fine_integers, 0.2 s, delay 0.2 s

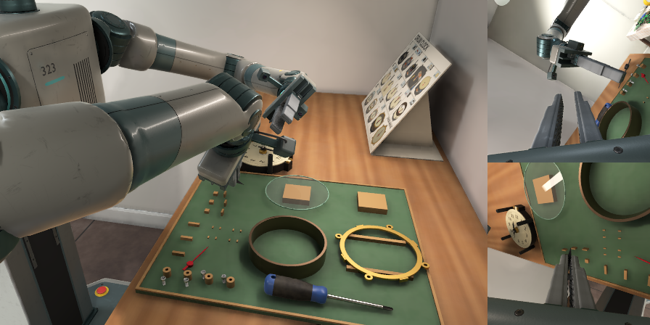R 467 -47 128, -15 61 -78, -29 -78 -56, 4. L 547 50 208, 0 -100 4, -65 -3 -76, 20. Base. Camera 626 -665 508, -19 86 -48, 98 21 0
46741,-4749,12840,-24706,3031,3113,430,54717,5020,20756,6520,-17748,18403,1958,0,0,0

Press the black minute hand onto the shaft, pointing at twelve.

51634,-4502,15828,-20303,4456,4385,43,54701,4471,20748,6503,-17754,18396,1958,-2,-15,-4
